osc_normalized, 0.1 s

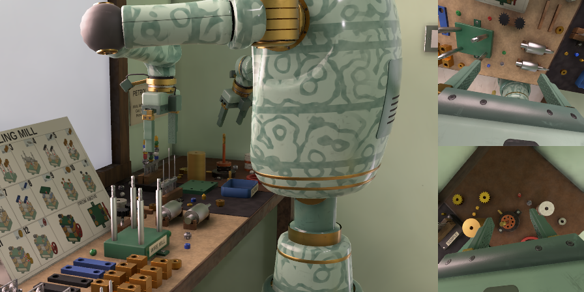R 409 -503 180, 41 -27 -87, -53 -85 1, 69. L 346 118 220, 1 1 -100, 2 -100 -1, 110. Base. Camera -320 1424 491, 36 -91 -19, -93 -37 1

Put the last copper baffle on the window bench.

[0.018, 0.042, -0.016, 0.000, 0.000, 0.000, -0.25, 0.000, 0.000, 0.000, 0.000, 0.000, 0.000, -1.00, 0.000, 0.000, 0.000]
